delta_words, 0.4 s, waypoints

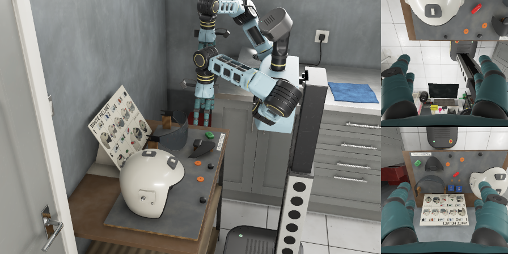R 72 653 1624, 0 100 0, -21 0 -98, 112, tips 19 -66 131, 19 66 131, -19 66 131, -19 -66 131. L 57 749 1328, 0 100 0, 21 0 98, 112, tips 19 66 131, 19 -66 131, -19 -66 131, -19 66 131. Base. Camera 1189, 0 52 85, 100 -1 0

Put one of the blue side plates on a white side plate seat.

R left 6 down 2 near 2 tipaway 0 L left 5 down 2 near 1 tipaway 0 B500500500
